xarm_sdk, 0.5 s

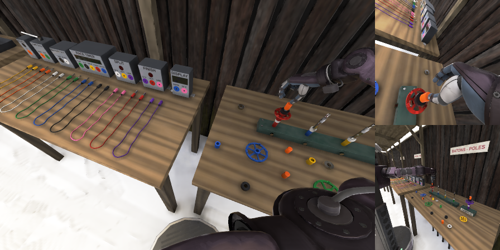R 397 -510 182, 0 0 -100, 97 25 0, 26, tips 12 20 105, 20 59 106, 6 59 105, -8 34 55, -18 34 49. Base. Camera 120 -27 557, 58 -20 -79, -33 -95 0
arm.set_servo_cartesian([396.8, -509.9, 181.6, 179.8, 0.2, 104.7])
arm.set_gripper_position(279)
arm.move_thumb(12.3, 19.9, 104.7)
arm.move_index(20.0, 59.2, 105.5)
arm.move_middle(5.5, 58.8, 105.1)
arm.move_ring(-8.4, 33.6, 55.2)
arm.move_little(-18.5, 33.8, 49.1)
base.move(0.0, 0.0, 0.0)

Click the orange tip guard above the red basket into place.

arm.set_servo_cartesian([395.3, -462.5, 173.6, 179.5, 0.0, 104.9])
arm.set_gripper_position(428)
arm.move_thumb(13.0, 13.2, 104.7)
arm.move_index(20.0, 64.9, 105.5)
arm.move_middle(5.5, 65.6, 105.1)
arm.move_ring(-8.4, 33.6, 55.0)
arm.move_little(-18.3, 33.8, 49.1)
base.move(-0.1, 0.0, 0.0)
